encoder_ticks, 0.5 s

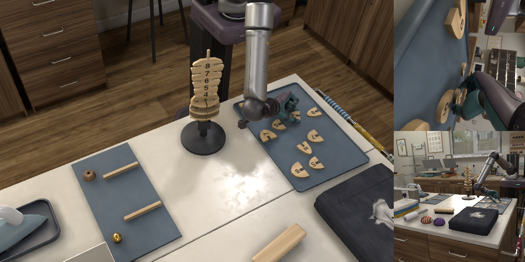R joints 25 61 -5 79 -131 -90 -37, 527 -57 893, 47 66 -59, -81 59 1, 22, tips 13 23 124, 14 75 125, 6 43 65, -10 41 58, -21 41 52. Torso joints 713. Base. Camera 1198 -876 1950, -56 35 -75, 51 86 1
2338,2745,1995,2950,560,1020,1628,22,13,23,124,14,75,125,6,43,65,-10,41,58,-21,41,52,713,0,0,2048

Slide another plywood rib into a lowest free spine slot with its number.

2339,2685,1993,2994,554,999,1630,7,15,30,123,16,65,124,6,45,63,-10,43,56,-21,42,51,713,0,0,2048
